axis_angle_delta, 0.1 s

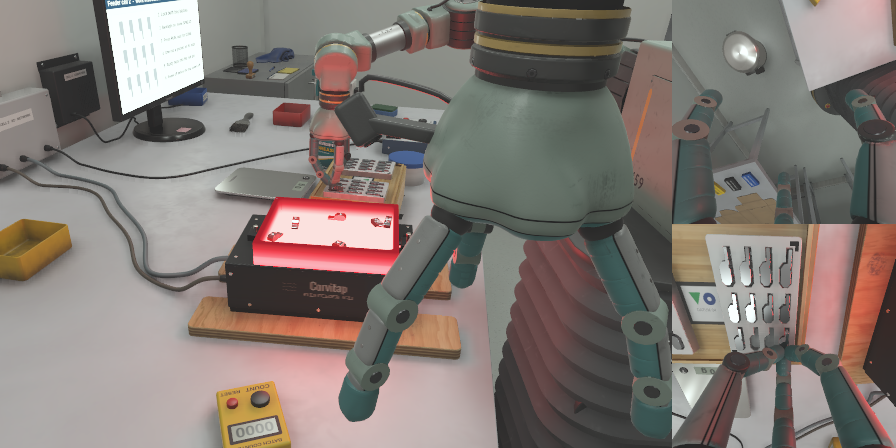R 529 -385 117, 2 1 -100, 61 79 2, 0, tips 0 -8 146, 7 5 147, -6 3 147. L 399 389 326, 0 0 -100, 0 -100 0, 142, tips 0 82 147, 71 -41 147, -71 -41 147. Base. Camera 477 626 517, 4 -89 -45, -100 -5 2

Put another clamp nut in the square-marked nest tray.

right position: -0.1 0.0 0.5; rotation: 0.33 -0.84 -0.43 0.1; thumb: 0.0 0.7 -0.3; index: -1.1 -0.7 -0.6; middle: 1.0 -0.5 -0.6
left position: 0.0 0.0 0.0
base: 0.0 0.0 0.0
